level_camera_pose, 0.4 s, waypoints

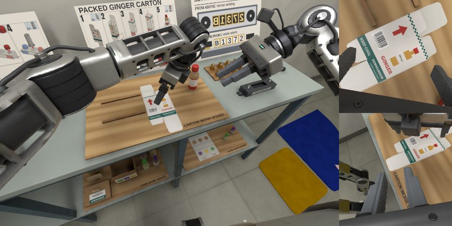R 151 258 337, -79 60 -9, -11 1 99, 25. L -19 349 390, -35 93 14, 33 -2 94, 110. Base. Head -9 51. Camera 453, 0 78 63, 100 0 0
R538565334421560491489501599025 L495587348465593514533498594110 B500500500 E500500

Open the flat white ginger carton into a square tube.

R536588340421559480476500597021 L496587348464593511528499596110 E500499
